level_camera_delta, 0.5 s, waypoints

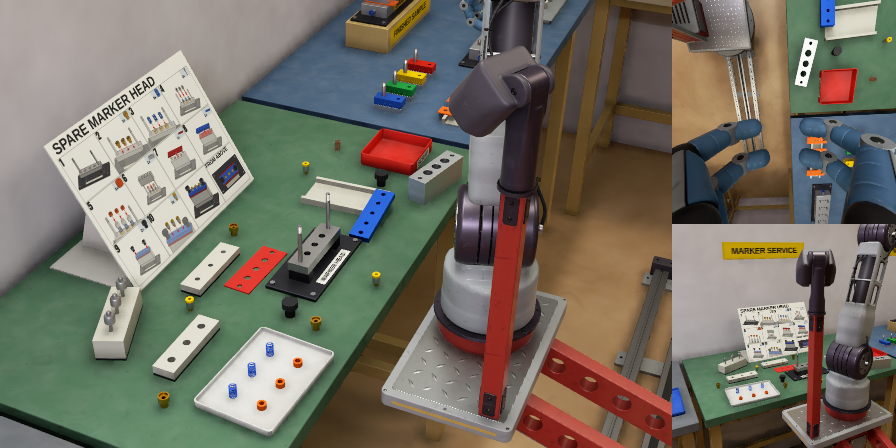R 302 758 1775, 0 100 -1, -89 0 45, 37, tips 18 -29 131, 18 23 131, -18 23 131, -18 -23 131. Base. Camera 1078, 0 56 83, 100 0 0

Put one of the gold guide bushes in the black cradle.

R500500500500500500484t500510498i500492498m500492498r500508498 B500497517
